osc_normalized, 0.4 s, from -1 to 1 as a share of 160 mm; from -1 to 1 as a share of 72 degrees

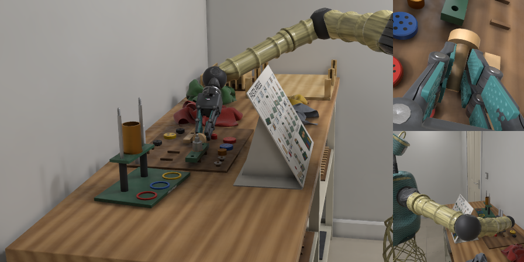R 633 -507 44, 36 68 -64, 88 -47 0, 18. Base. Camera 1097 1525 643, -20 -94 -27, -97 22 -4

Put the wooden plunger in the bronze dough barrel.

[-0.003, -0.002, 0.203, 0.000, 0.000, 0.000, 0.85, 0.000, 0.000, 0.000]
